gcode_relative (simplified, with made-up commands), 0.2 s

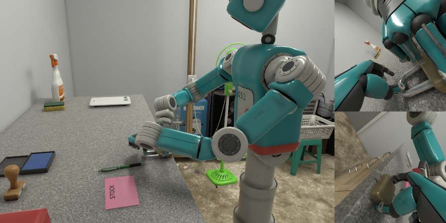R 307 -71 11, 23 8 -97, 1 100 9, 44, tips 8 5 82, 15 58 82, 3 59 82, -7 28 37, -14 27 34. L 382 -83 18, 3 -38 -93, -26 89 -37, 13, tips 20 -14 82, 10 -46 83, 4 -29 49, -6 -26 43, -14 -26 39. Camera 449 647 372, -20 -94 -29, -98 21 1

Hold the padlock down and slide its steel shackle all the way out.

T1 G91 G1 X0.2 Y-0.2 Z-0.7 A0.0 B0.0 C0.0 S29.4
T2 G91 G1 X4.9 Y-0.3 Z0.1 A0.0 B0.0 C0.0 S12.0
T2 M100 (thumb) -2.3 -0.5 -0.2
